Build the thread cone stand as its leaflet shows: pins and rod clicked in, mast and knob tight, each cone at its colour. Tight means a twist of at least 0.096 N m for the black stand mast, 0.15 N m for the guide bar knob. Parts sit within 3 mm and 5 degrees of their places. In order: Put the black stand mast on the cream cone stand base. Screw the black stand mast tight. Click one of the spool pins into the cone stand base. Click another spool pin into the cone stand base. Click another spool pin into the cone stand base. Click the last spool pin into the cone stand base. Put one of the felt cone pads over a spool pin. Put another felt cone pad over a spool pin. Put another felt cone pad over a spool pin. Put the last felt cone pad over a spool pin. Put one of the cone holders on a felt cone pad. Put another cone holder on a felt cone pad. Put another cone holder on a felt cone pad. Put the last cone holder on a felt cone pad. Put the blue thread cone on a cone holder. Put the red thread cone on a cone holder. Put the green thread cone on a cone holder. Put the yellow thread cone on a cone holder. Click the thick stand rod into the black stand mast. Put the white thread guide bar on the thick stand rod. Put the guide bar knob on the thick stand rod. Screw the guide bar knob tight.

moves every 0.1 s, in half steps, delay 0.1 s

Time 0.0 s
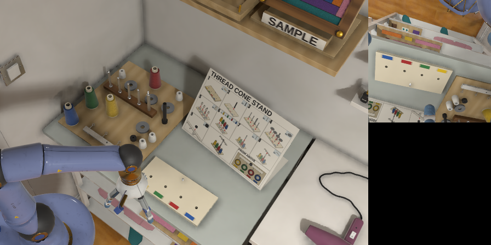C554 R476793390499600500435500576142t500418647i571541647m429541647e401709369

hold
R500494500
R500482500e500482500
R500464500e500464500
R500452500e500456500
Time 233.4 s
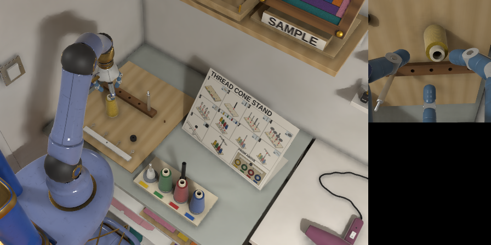C554 R442814520500600500465500594055t500464646i531518647m469518646e440705454

hold
hold
hold
R501516498
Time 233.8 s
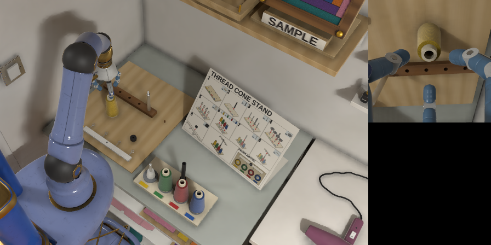C554 R441816522500600500465500594055t500464646i531518647m469518646e440706456

R501534498500502500500
R500552500
R498562499
R500556500
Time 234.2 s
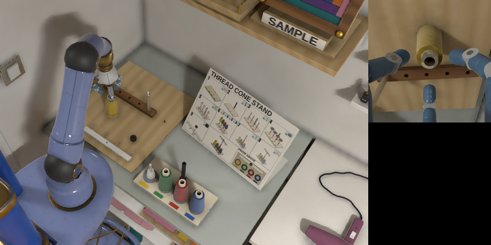C554 R441823522500600500466500594055t500464646i531518647m469518646e441708459

R501544498500500500500
R501534498
R500524500
R500512500
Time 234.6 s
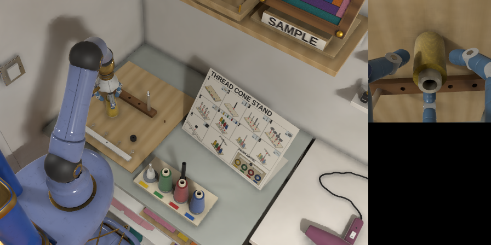C554 R441833522500600500466500594055t500464646i531518647m469518646e442713464

hold
hold
R500500500t500502500i498499500m502499500
Rt500505500i496498500m504498500
hold
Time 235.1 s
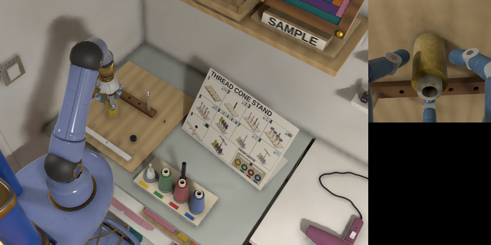C554 R441835522500600500466500594055t500465646i530518647m469518646e442713465

Rt500505500i496498500m504498500
Rt500505500i496497500m504498500
Rt500505500i496497500m504498500
Rt500505500i496497500m501499500
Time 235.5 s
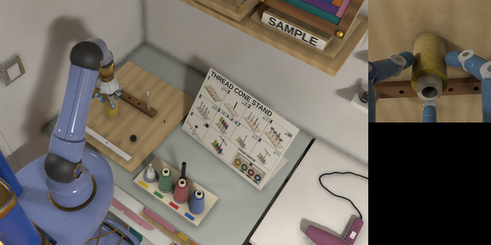C554 R441835522500600500466500594043t500471646i526515647m474515646e442713465

R500500500t500501500i499499500m501499500
Rt500504498i494497498m506496498
Rt500508497i490494496m511493496
Rt500507497i491495496m509494496
hold
hold
Rt500508497i491495496m510494496
Rt500509497i490494496m511493496
Rt500510497i489494496m512493496
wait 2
R500496500i489493495
R502486496
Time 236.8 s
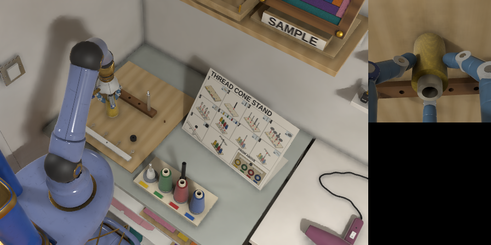C554 R441835522500600500466500594039t500473646i523513646m475515646e442713465

R506472492
R515460474
R527456451499502502500
R537456431
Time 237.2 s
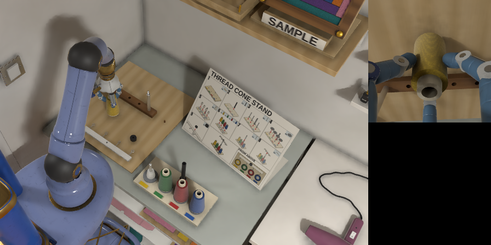C554 R443828518500600501466500594039t500473646i523513646m475515646e442710461

R544456421498504499500
R548458416
R549462412498502499500
R550464410498502499500
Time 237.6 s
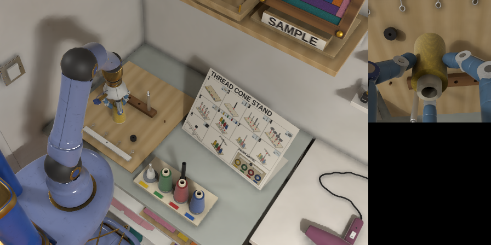C554 R453819501500600501468499595039t500473646i523513646m475515646e442701445

R550466410497504501500
R549466412
R552468411498502499500
R553470409498504499500
